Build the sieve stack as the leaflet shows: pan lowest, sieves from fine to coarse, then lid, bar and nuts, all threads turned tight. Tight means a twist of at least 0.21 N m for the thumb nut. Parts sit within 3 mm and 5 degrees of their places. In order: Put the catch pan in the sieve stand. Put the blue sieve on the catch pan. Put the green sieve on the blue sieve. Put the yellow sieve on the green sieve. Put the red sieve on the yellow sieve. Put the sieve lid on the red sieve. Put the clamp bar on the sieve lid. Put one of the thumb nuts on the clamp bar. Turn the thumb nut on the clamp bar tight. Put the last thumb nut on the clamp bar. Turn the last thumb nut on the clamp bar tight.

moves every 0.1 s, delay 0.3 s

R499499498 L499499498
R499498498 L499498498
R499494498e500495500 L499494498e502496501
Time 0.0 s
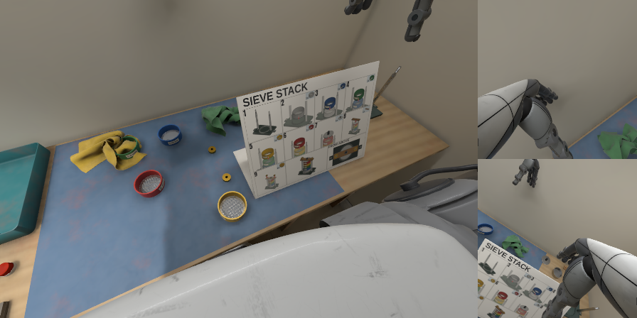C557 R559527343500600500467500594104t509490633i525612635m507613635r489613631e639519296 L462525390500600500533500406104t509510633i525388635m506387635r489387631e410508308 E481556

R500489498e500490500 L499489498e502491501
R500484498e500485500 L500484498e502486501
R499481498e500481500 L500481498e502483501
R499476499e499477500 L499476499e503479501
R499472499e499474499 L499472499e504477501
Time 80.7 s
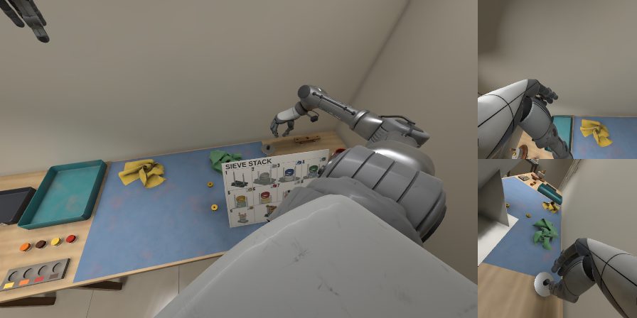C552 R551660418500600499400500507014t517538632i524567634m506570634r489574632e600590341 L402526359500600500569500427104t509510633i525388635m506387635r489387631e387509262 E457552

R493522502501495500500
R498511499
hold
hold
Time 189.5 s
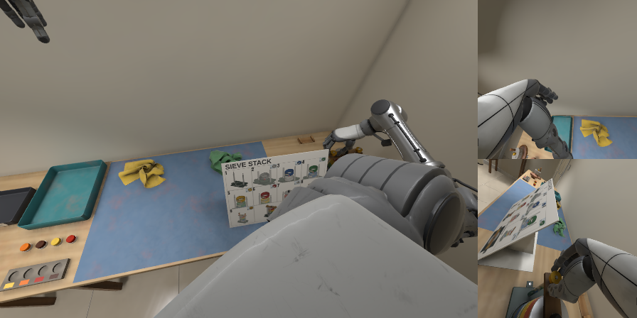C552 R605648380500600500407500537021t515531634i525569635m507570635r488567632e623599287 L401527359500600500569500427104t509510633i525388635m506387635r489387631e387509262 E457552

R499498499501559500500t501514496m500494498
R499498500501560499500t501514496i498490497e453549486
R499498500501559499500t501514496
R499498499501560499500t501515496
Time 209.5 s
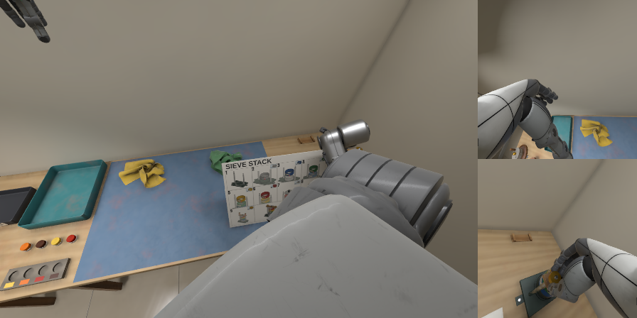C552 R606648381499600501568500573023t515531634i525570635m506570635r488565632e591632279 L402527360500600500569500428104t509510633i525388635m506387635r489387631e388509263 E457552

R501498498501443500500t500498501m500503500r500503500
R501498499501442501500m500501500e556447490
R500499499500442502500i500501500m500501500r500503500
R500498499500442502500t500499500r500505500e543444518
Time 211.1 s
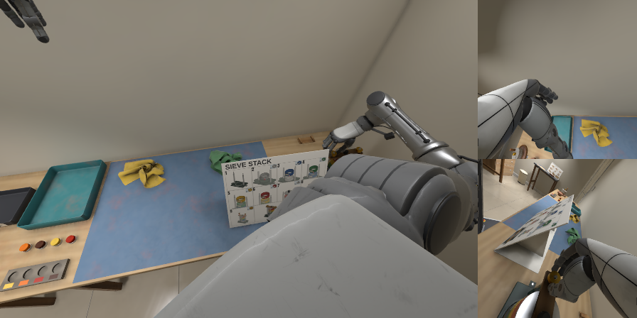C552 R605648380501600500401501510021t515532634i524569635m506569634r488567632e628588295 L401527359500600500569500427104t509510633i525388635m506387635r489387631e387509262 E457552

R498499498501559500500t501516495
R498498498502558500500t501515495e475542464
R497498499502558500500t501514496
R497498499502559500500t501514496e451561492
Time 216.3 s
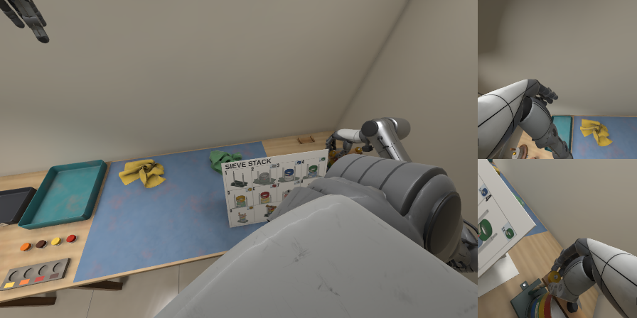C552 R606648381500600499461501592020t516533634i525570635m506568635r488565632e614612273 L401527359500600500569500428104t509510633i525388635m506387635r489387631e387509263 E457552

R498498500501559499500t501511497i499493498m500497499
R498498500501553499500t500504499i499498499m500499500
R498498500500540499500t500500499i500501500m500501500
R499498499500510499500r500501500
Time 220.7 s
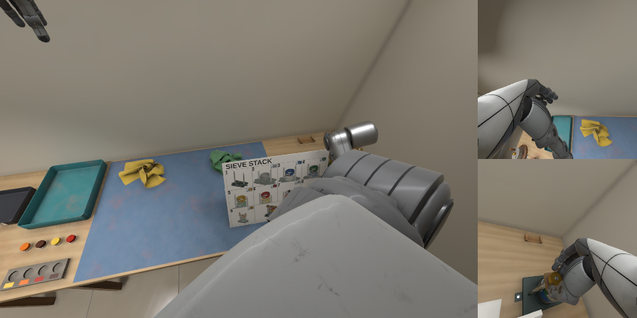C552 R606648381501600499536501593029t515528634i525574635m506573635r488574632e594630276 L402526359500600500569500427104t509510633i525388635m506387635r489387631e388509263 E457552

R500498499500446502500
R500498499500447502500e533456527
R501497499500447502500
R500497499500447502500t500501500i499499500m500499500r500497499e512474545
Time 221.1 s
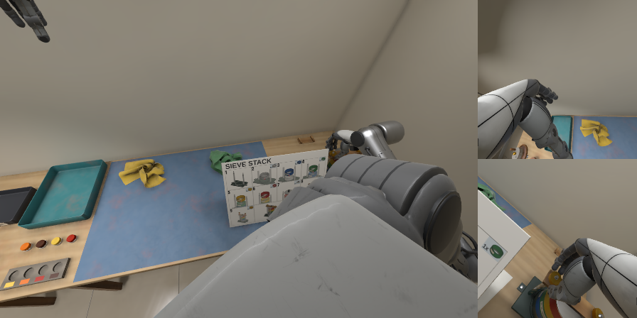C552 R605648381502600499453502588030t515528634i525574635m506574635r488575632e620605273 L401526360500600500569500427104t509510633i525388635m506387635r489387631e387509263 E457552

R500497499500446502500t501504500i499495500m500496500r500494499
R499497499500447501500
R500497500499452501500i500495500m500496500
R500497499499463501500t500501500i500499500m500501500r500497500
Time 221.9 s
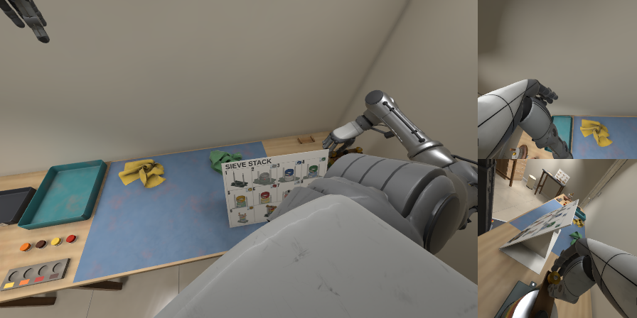C552 R606648380500600500401500486023t515530634i525570635m506570635r488567631e626588301 L401527359500600500569500427104t509510633i525388635m507387635r489387631e387509262 E457552

R500498497500558500500t501514496m500498499
R499498498501559500500t501515496i499489497m500496499r500499501e490526450
R498498498502559500500t501515496r500498501
R498498498502559500500t501514496e468546467
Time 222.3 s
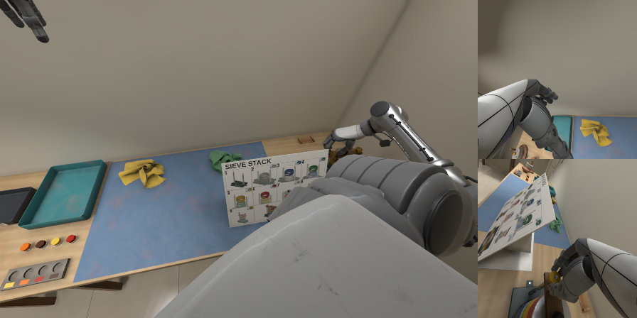C552 R606648381501600498415502552021t516533634i525570635m506569634r488566631e626594284 L401526359500600500569500427104t509510633i525388635m506387635r489387631e387509263 E457552

R498498498502558500500t501515496
R498499499502558500500t501515496e447558498
R498498499501559499500t501514496
R498498500501558499500t501511497i498492498m500498499
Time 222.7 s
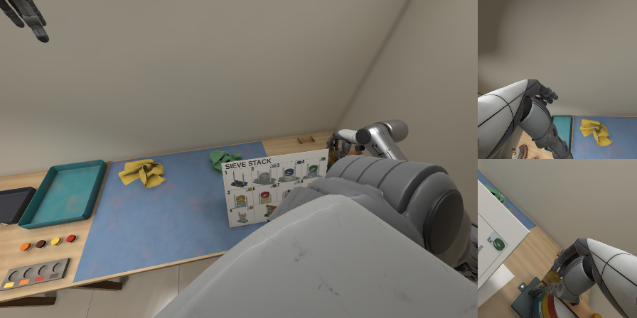C552 R606648381500600499480501598020t516533634i526569635m506569635r488564632e615611270 L401526360500600500569500428104t509510633i525388635m506387635r489387631e387509263 E457552

R498498500500552499500t500504499i499497499m500499500
R498498500500541499500t500501500i500501500m500501500
R499498500500510499500t500500499r500501500
R499499499500479499500i500501500m500501500r500502500
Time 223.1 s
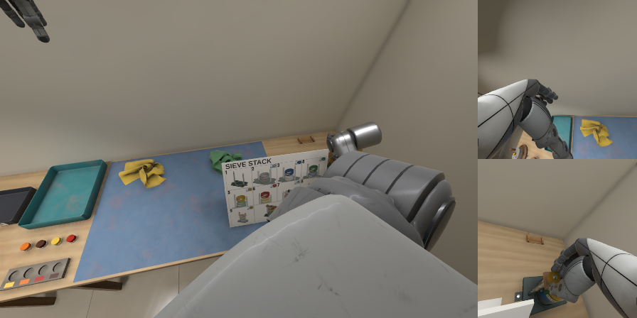C552 R606648381499600500556500583021t515531634i525569635m506568635r488564632e594630277 L401526360500600500569500428104t509510633i525388635m506387635r489387631e388509263 E457552

R501499498499456499500t500500499i500502500m500501500r500502500
R502498497500446500500t500499500i500504500m500503500r500503500
R501498498500442501500t500498500
R500498499501442501500r500502500
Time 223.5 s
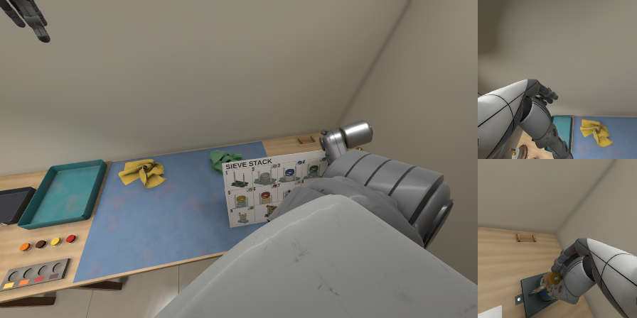C552 R606648381501600499543500590024t515530633i525571635m506570635r488566632e598627274 L402527359500600500569500427104t509510633i525388635m506387635r489387631e388509263 E457552

R500498499501442501500r500503500e550440508
R500498499500442502500m500501500r500506500e540446523
R500497499500441502500t500500501r500506500
R500497499500442502500i500498500m500499501r500497500e516468547
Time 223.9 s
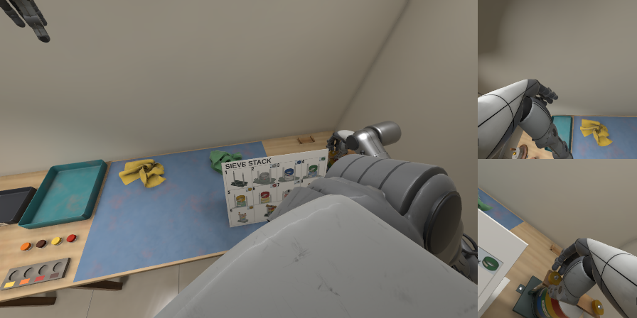C552 R605648381502600499463502593029t515528633i525574635m506573635r488569632e620605271 L401526360500600500569500427104t509510633i525388635m506387635r489387631e387509264 E457552

R500497499500442502500t501504500i500495500m500496500
R499497500500443502500t501505500m500495500
R499497500499448501500t501505500i500496500m500496500
R500497499499460501500t500505499i499499500m500500499r500498500
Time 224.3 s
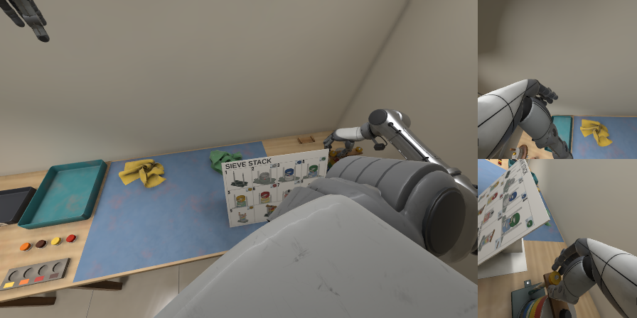C552 R605648380501600500407501536027t515529634i525572635m506572635r488569632e628590288 L401526360500600500569500427104t509510633i525388635m506387635r489387631e387509263 E457552

R500497499499490500500t501511497i499495498m500499499
R499498498500521500500t501515495i499493497m500497498
R499498498500543500500t501512496i499494498m500497499
R500497498500554500500t500510497m500498499
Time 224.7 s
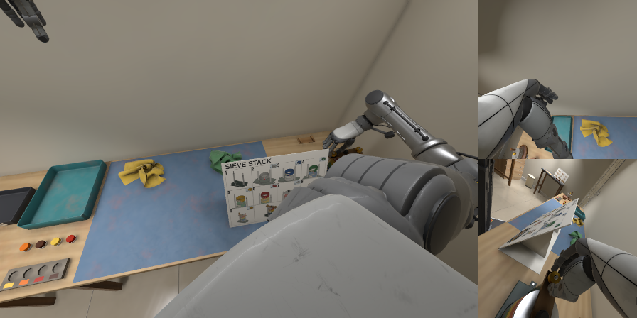C552 R606648380500600500401500487022t515532634i525569635m506569635r488567632e627586301 L401526359500600500569500428104t509510633i525388635m506387635r489387631e387509262 E457552

R499497498501558500500t500512497
R499498498501558500500t500513496i499492498m500497499e493521450
R499498499502558500500t500514496
R499498499502558500500t501515496i499491497m500495499r500499500e472545467
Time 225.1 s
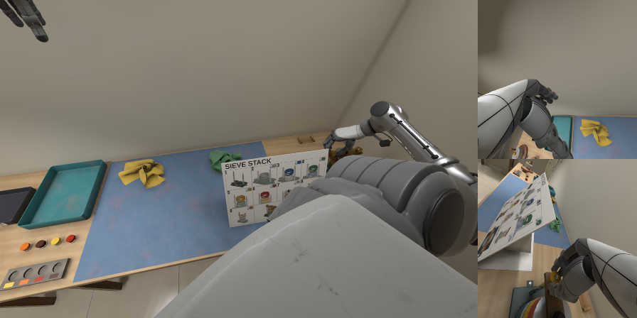C552 R605648381501600499415502553021t516533634i525570635m506569634r488566632e628591283 L401526359500600500569500428104t509510633i525388635m506387635r489387631e387509263 E457552

R498497499502558500500t500515496
R499498500502559499500t500515496r500498500e449562496
R499498500501559499500t500515496
R499498500501558499500t500511497i499493499m500497499
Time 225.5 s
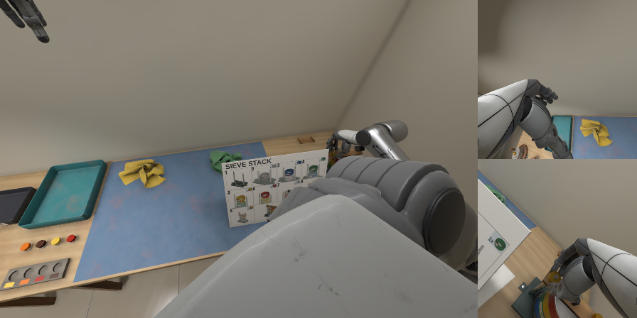C552 R606648380500600499471501596020t516533634i525569635m506569635r488566632e623601271 L401526360500600500569500428104t509510633i525388635m506387635r489387631e387509263 E457552

R499498500500552499500t500504499i500498500m500499500r500501500
R499497500500543498500t500501500i500501500m500501500
R499498499499526498500t500500499m500501500r500502500
R500499499499510499500i500502500m500501500r500502500
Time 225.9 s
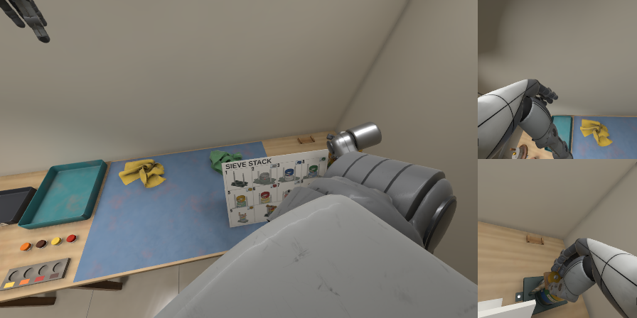C552 R606648381499600501556500583021t515532634i526569635m507569635r488564632e598627276 L401527360500600500569500428104t509510633i525388635m506387635r489387631e388509263 E457552

R500499498t500501500i500502500m500501500r500502500
Rt500499500i500503500m500503500r500503500
Ri500502500
R499499499500495500500r500502500
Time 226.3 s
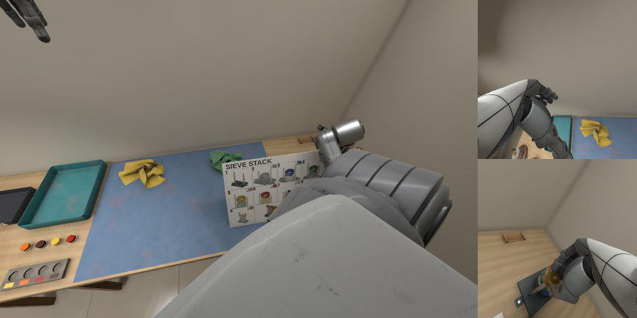C552 R606648380500600500574500568025t515530634i526571635m507571635r488567632e592631281 L402527359500600500569500427104t509510633i525388635m506387635r489387631e388509263 E457552

R499499499500487500500t500499500r500503500
R500499499500471500500t500499500r500505500
R501499498500456500500i499501500r500505500
R501498497500448500500t500499500
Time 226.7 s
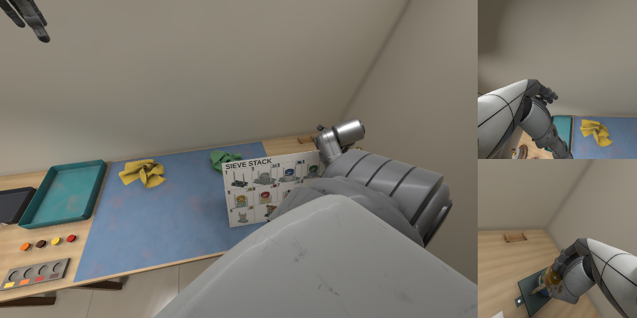C552 R605648381500600500570500571028t515529634i526573635m507573635r488569632e592631281 L402527360500600500569500428104t509510633i525388635m506387635r489387631e388509263 E457552

R501498497501446501500
R501498498501446501500
R501498499501446502500e549439505
R500498499500447502500e540443519
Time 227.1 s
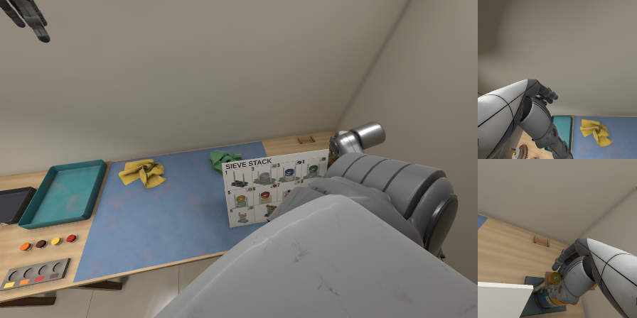C552 R605648381501600499508501600029t515528634i525574635m507573635r488575632e611615270 L402526360500600500569500427104t509510633i525388635m506387635r489387631e387509263 E457552

R500497499500447502500
R500497499500447501500e517466540
R501497499500446501500t500501500i500499500m500498500r500497500
R500497499500446502500t501504500i500496500m500495500r500494500
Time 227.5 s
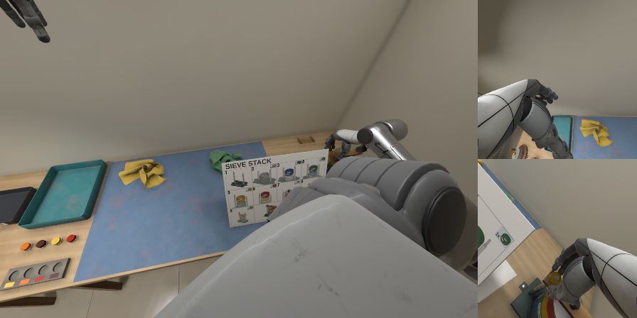C552 R605648381502600499437502578029t515528634i525574635m507573635r488575632e628592276 L401526360500600500569500427104t509510633i525388635m506387635r489387631e387509263 E457552

R500497499499447502500m500495500r500494500
R499497499499452501500t500501500i500496500
R499497500499463500500t500503500i500499500m500500499r500496499
R499497499499492500500t501509498i500497499m500498499
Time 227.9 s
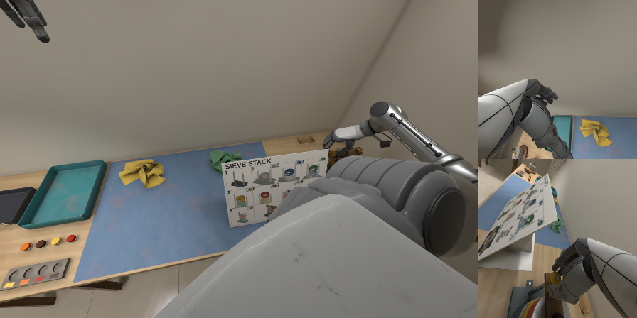C552 R605648380501600500401501514024t515530634i525571635m507569636r488570632e629585294 L401526360500600500569500427104t509510633i525388635m506387635r489387631e387509263 E457552

R500498498499522500500t501516496i499494498m500497499
R500498497500544500500t501517495i499493498m500496499
R500498497501554500500t501517496i499492498m500495499r500498500
R500498497501558500500t501516496
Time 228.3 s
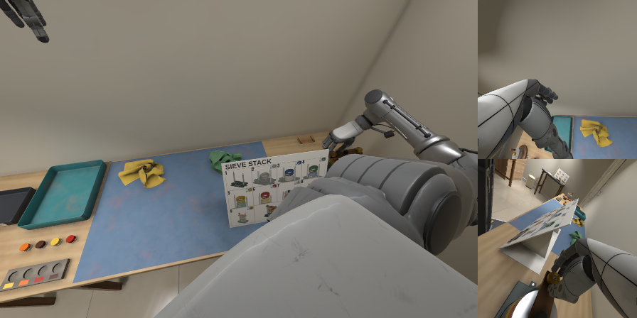C552 R605648380501600499400501498021t515531634i525569635m507568635r488566631e629584298 L401527359500600500569500427104t509510633i525388635m506387635r489387631e387509262 E457552

R499499498501559500500t501516496
R499499499501559500500t501514496m499493497e488528456
R499499499502558500500t501512496i499494498
R499499500502559499500t500510497i499496499m500493497e461561477
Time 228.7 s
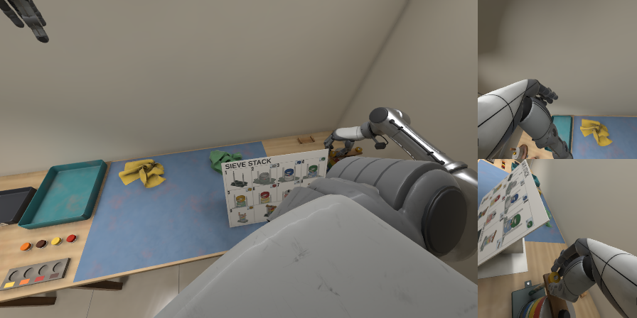C552 R605648381501600498428502569020t516532634i525568635m507569636r488564631e630588279 L401526359500600500569500428104t509510633i525388635m506387635r489387631e387509263 E457552

R500499500502559499500t500509497i499497499
R500499500502559499500t500510497i499496499
R500499499501558499500t500509498i499497499m500495498
R500499499500553498500t500503500i500499500m500498500
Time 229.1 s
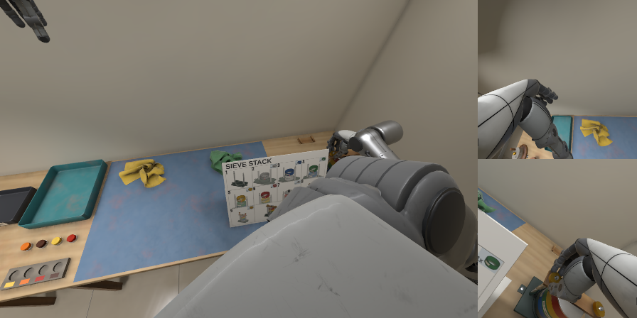C552 R605648381500600499491501600020t515532634i525567635m507569635r488564631e622602270 L401526360500600500569500428104t509510633i525388635m506387635r489387631e387509264 E457552

R499499499500544498500t500500501i500501500m500501500
R499499498500526498500t500500499m500501500r500501500
R499499498499510499500i500501500m500501500r500502500
Rt500499500i500501500m500501500r500502500
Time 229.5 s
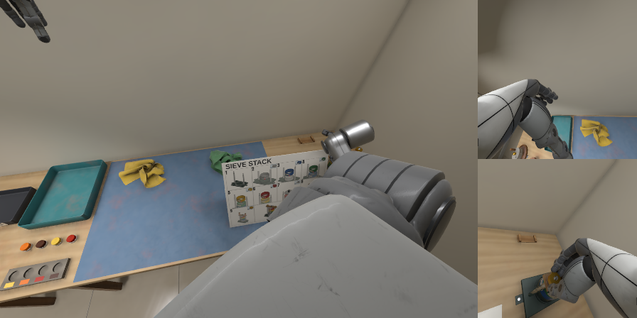C552 R606648381499600500562500578023t515530634i525568635m507569636r488564631e602624275 L402527360500600500569500428104t509510633i525388635m506387635r489387631e388509263 E457552

Rt500497500i500503500m500503500r500504500
Rt500498500m499502499r500502500
R501500499500495500500i500502500m500502500r500502500
R501501499500488500500t500499500m500501500r500504500
